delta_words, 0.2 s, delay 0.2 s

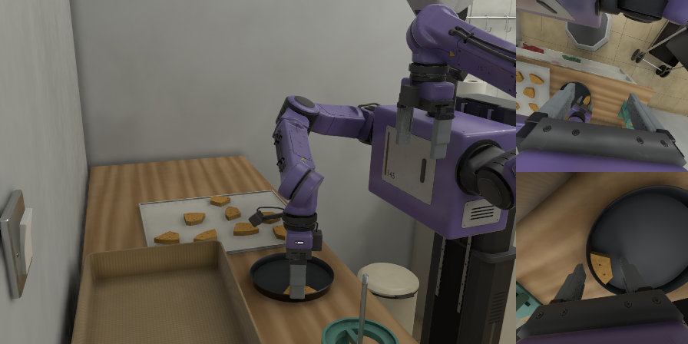R 83 536 888, -1 99 -11, 6 11 99, 63. L 311 248 916, 0 100 0, 34 0 -94, 94. Base. Camera 566, 0 32 95, 100 -1 0

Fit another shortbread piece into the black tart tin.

R up 8 away 1 tipaway 0 open 10 L right 0
